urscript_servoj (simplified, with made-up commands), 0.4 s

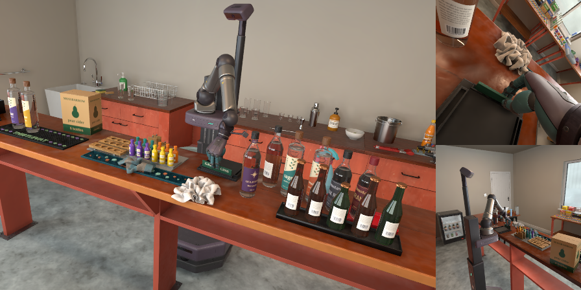R joints -44 48 -11 83 -26 36 63, 558 300 56, -18 -8 -98, 98 -15 -17, 1, tips 15 38 125, 25 53 126, 7 54 126, -10 42 56, -22 42 51. Torso joints 858. Base. Camera 1827 760 674, -88 -32 -35, -37 92 9
servoj([-0.7650, 0.8459, -0.1848, 1.4400, -0.4578, 0.6349, 1.1077])
rq_move(253)
set_thumb([0.015, 0.038, 0.125])
set_index([0.025, 0.053, 0.126])
set_middle([0.007, 0.054, 0.126])
set_ring([-0.010, 0.042, 0.056])
set_little([-0.022, 0.042, 0.051])
set_torso([0.858])
set_base([0.000, 0.000, 0.0000])

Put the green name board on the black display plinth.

servoj([-0.9064, 0.8303, -0.3472, 1.5951, -0.5526, 0.3867, 1.3203])
rq_move(255)
set_thumb([0.016, 0.055, 0.119])
set_index([0.022, 0.045, 0.123])
set_middle([0.006, 0.047, 0.123])
set_little([-0.021, 0.041, 0.052])
set_base([0.000, 0.000, -0.0002])
